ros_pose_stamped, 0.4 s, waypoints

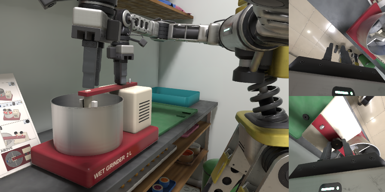R 455 -43 244, 0 0 -100, -65 76 0, 34. L 421 330 291, 10 1 -100, 10 -100 0, 25. Base. Camera 269 735 348, 12 -97 -20, -99 -13 3
right_pose: {position: {x: 0.4547, y: -0.0430, z: 0.2442}, orientation: {x: 0.346, y: -0.938, z: 0.000, w: 0.001}}
right_gripper: {position: 0.0338}
left_pose: {position: {x: 0.4213, y: 0.3303, z: 0.2906}, orientation: {x: -0.998, y: -0.050, z: -0.048, w: 0.002}}
left_gripper: {position: 0.0248}
base: {forward: 0.0000, left: 0.0000, turn_left: 0.000}

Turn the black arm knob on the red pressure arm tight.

right_pose: {position: {x: 0.4551, y: -0.0439, z: 0.2431}, orientation: {x: 0.090, y: -0.996, z: -0.001, w: 0.001}}
right_gripper: {position: 0.0000}
left_pose: {position: {x: 0.4214, y: 0.3301, z: 0.2906}, orientation: {x: -0.998, y: -0.050, z: -0.048, w: 0.002}}
base: {forward: 0.0000, left: -0.0001, turn_left: 0.000}
